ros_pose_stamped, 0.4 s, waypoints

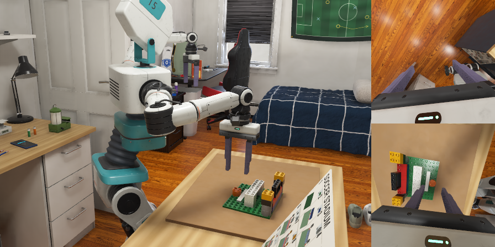R 242 -499 120, 1 0 -100, -63 78 0, 56. L 478 402 268, 0 0 -100, 0 -100 0, 128. Base. Camera -394 -1460 610, 40 88 -28, 91 -41 1
right_pose: {position: {x: 0.2418, y: -0.4994, z: 0.1202}, orientation: {x: -0.334, y: 0.942, z: -0.001, w: 0.003}}
right_gripper: {position: 0.0564}
left_pose: {position: {x: 0.4776, y: 0.4016, z: 0.2676}, orientation: {x: -1.000, y: 0.000, z: 0.000, w: 0.000}}
left_gripper: {position: 0.1280}
base: {forward: 0.0000, left: 0.0000, turn_left: 0.000}

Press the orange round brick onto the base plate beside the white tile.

right_pose: {position: {x: 0.2330, y: -0.4866, z: 0.1936}, orientation: {x: -0.335, y: 0.942, z: 0.000, w: 0.000}}
right_gripper: {position: 0.1256}
left_pose: {position: {x: 0.4775, y: 0.4019, z: 0.2671}, orientation: {x: -1.000, y: 0.000, z: 0.000, w: 0.000}}
